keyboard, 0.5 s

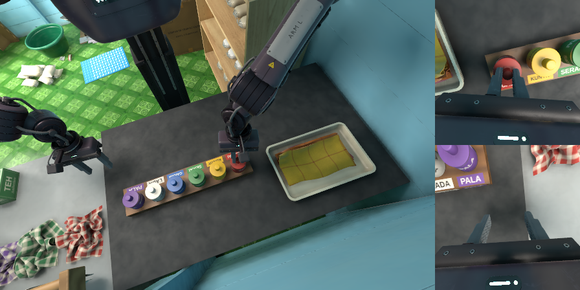R -443 582 202, 5 98 -20, -96 0 -26, 60. L 19 597 224, 0 98 -20, -100 0 -1, 17. Base. Camera 693, -7 91 42, 100 8 0

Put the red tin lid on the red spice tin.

L> r1 z13
